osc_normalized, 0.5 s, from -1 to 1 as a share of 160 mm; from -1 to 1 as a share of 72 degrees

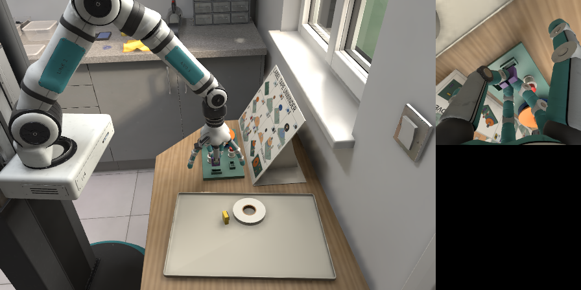R 512 192 86, 0 0 -100, -13 99 0, 6, tips 0 -11 146, 90 -29 145, 6 9 146, -7 10 146, -89 -29 145. Base. Camera 590 -693 820, -6 79 -60, 100 6 -2

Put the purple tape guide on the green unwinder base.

[-0.012, 0.018, -0.073, -0.003, 0.002, 0.008, 1.00, 0.000, 0.000, 0.000, 0.000, 0.000, 0.000, 0.000, 0.000, 0.000, 0.000, 0.000, 0.000, 0.000, 0.000, 0.000, 0.000, 0.000, 0.000]
